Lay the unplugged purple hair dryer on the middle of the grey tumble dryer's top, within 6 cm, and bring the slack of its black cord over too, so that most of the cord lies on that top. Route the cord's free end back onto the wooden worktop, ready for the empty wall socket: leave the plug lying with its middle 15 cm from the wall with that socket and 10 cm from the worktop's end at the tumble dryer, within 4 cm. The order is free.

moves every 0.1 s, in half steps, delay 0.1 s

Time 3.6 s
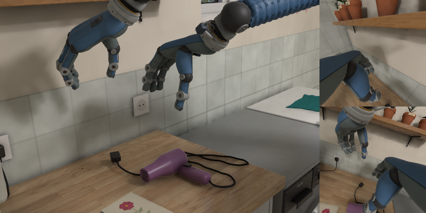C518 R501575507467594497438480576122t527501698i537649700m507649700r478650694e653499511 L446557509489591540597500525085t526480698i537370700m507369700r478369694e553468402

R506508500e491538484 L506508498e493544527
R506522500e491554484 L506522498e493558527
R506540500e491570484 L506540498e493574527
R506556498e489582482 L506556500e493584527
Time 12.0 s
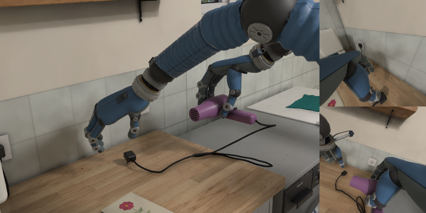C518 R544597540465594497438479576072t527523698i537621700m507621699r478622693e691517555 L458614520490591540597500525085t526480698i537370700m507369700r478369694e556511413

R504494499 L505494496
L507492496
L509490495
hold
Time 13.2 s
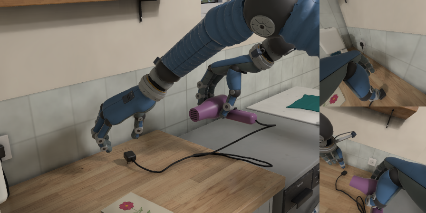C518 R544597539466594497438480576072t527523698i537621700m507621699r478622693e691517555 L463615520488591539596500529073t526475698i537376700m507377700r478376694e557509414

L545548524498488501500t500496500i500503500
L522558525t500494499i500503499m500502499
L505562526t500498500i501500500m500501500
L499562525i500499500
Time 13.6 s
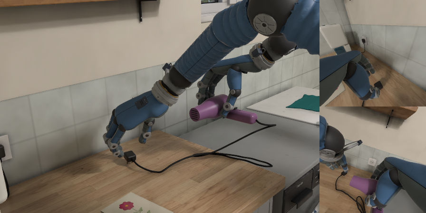C518 R544597539466594497438480576072t527523698i537621700m507621699r478622693e691517554 L470622524485592537593501536063t527469698i537381699m507380699r478378694e561510421

L495558524e489584547
L498552523
Rt500535494r501496500 L497544520
L499528511
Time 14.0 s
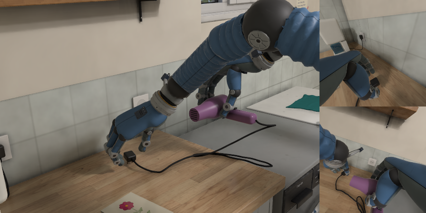C518 R544597539466594497438480576072t527523698i537621700m507621699r478622693e691517554 L468632528486592537593500536065t526470698i537380699m507380700r478378694e560517427

hold
hold
hold
hold
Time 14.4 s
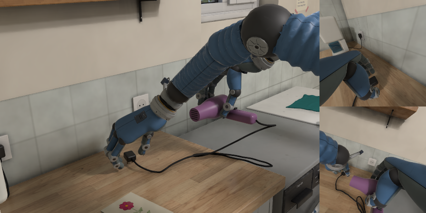C518 R544597539466594497438480576072t526523698i537621700m507621700r479622694e691517554 L468635529485592537593500536065t526470698i537380699m507380700r478378694e560521429

L504496499
L504496501
hold
L504496501
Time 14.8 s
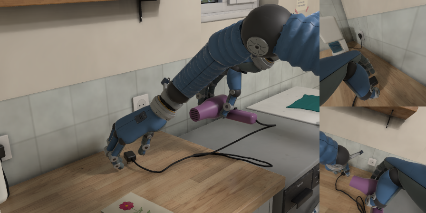C518 R544597539466594497438480576072t526523698i537621700m507621700r479622694e691517554 L468635529485592537593500536065t526470698i537380699m507380700r478378694e560521429

L504496501
hold
hold
L504496499t500495500i500503500m500504500r500504500
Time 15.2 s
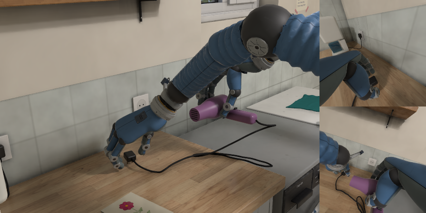C518 R544597539466594497438480576072t526523698i537621700m507621700r479622694e691517554 L468635529485592537593500536065t526470698i537380699m507380700r478378694e560521429

Li500504500m500505500r500505500
Lt500495500i500504500m500505500r500505500
Lt500496500i500504500m500505500r500505500
Lt500496500i500504500m500505500r500505500
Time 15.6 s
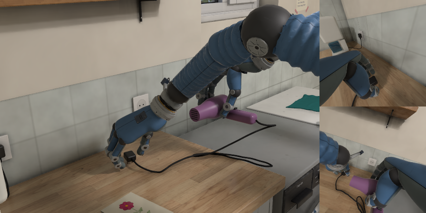C518 R544597539466594497438480576072t526523698i537621700m507621700r479622694e691517554 L468635529485592537593500536054t527465698i537384699m507386700r478384694e560521429

Lt500496500i500504500m500505500r500505500
Lt500495500i500504500m500505500r500505500
Lt500495500i500504500m500505500r500505500
Lt500495500i500504500m500505500r500505500
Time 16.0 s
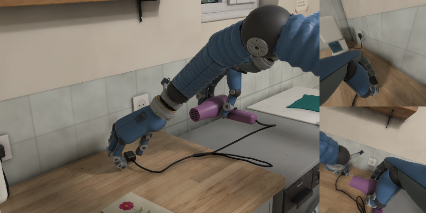C518 R544597539466594497438480576072t526523698i537621700m507621700r479622694e691517554 L468635529485592537593500536043t527460698i537389699m507392700r478391694e560521429

Lt500495500i500504500m500505500r500505500
Lt499495500i500504500m500505500r500505500
Lt499495500i500504500m500505500r500505500
Lt500498499i500499500m500501500
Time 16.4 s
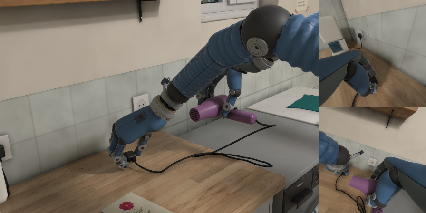C518 R544597539466594497438480576072t526523698i537621700m507621700r479622694e691517554 L468635529485592537593500536033t527455699i537394700m507398700r478397694e560521429

Lt501487496i500505498m500503498
Rt502535494i499482497m500491498 Lt502475493i500512497m500506497
Lt503469490i500517495m500510496
hold
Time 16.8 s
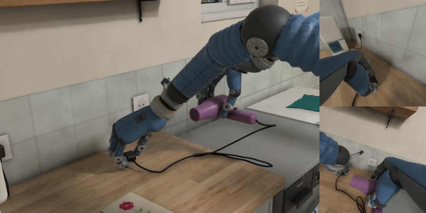C518 R544597539466594497438480576072t527523698i537621700m507621700r479622694e691517554 L468635529485592537593500536030t527452698i537394699m507397700r478400694e560521429

Li500518495m501511496r500501500
hold
hold
R506476500 L505474496
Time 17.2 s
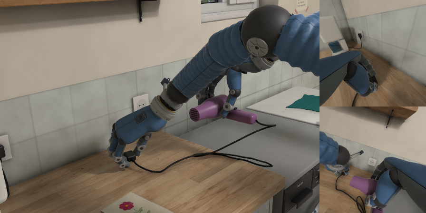C518 R544597539466594497438480576072t527523698i536621700m507621700r479622694e691517554 L468635529485592537593500536030t527451697i537394699m507397700r478401694e560521429

R507454502e500500500 L507450496
R509420504e506486498 L508412493
R512392507 L513382494
R519374515 L518358497e509458481
